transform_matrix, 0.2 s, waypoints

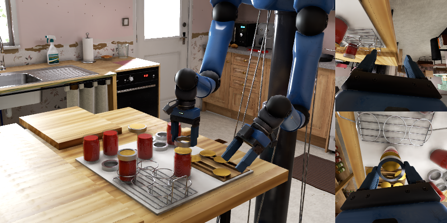R 572 64 146, 1 0 -100, 27 -96 0, 69. L 584 302 152, 65 -21 -73, 32 95 0, 77. Base. Camera 1476 1027 669, -62 -72 -30, -76 65 1
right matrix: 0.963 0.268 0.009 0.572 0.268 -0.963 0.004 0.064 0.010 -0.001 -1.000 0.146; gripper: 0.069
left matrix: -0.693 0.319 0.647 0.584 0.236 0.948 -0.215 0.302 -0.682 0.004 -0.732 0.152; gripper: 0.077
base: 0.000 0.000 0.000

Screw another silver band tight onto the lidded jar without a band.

right matrix: 0.963 0.268 0.000 0.570 0.268 -0.963 0.002 0.064 0.001 -0.002 -1.000 0.143; gripper: 0.063
left matrix: -0.687 0.329 0.647 0.583 0.243 0.944 -0.222 0.301 -0.685 0.004 -0.729 0.152
